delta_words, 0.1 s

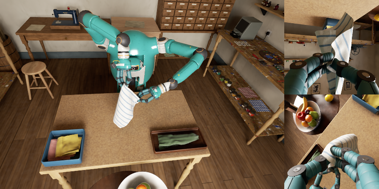R -54 599 694, 7 89 -44, -76 34 56, 0, tips 0 -5 143, 12 6 145, -12 7 145. L 30 742 730, -88 32 -36, 38 -1 -93, 0, tips 0 4 143, 12 -5 145, -12 -6 145. Base. Camera 1000, 5 69 72, 100 -7 0

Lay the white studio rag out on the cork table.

R left 5 down 3 away 1 tipnear 1 ccw 7 tipleft 3t500515492i500488495m500487494 L right 3 up 2 tipaway 1 cw 3 tipright 2t500486492i500511495m500513494 B500500500
